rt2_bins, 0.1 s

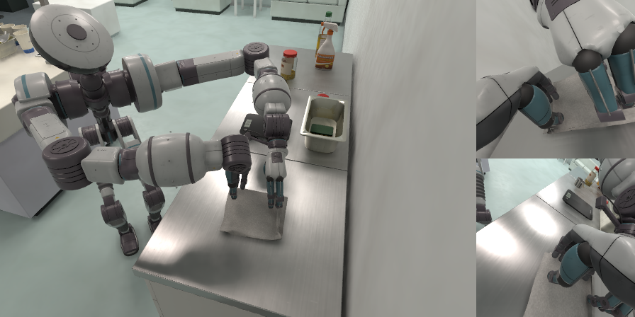R 684 325 44, 9 -9 -99, -73 67 -13, 36, tips 21 30 153, 30 86 154, 6 86 154. L 772 415 33, 28 -14 -95, -85 42 -32, 36, tips 21 -30 153, 30 -86 154, 6 -87 154. Camera 1319 -7 805, -67 36 -66, 47 88 0

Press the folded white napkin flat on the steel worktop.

0 128 128 128 128 128 128 178 128 128 128 128 128 128 128 128 128 128 128 128 128 128 128 177 128 128 128 128 128 128 128 128 128
